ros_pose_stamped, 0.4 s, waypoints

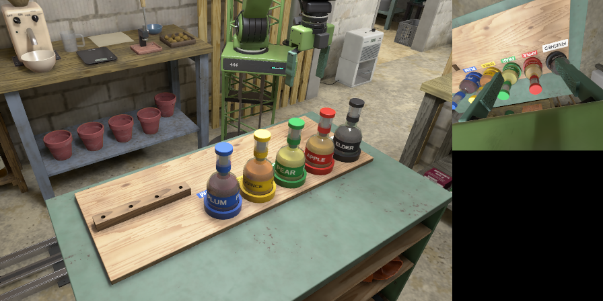R 805 210 257, 0 0 -100, -67 75 0, 104. Base. Camera 1735 123 638, -81 -11 -58, -15 99 2
pose: {position: {x: 0.8050, y: 0.2100, z: 0.2570}, orientation: {x: -0.356, y: 0.935, z: 0.000, w: 0.000}}
gripper: {position: 0.1040}
base: {forward: 0.0000, left: 0.0000, turn_left: 0.000}

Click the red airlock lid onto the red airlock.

finished: true
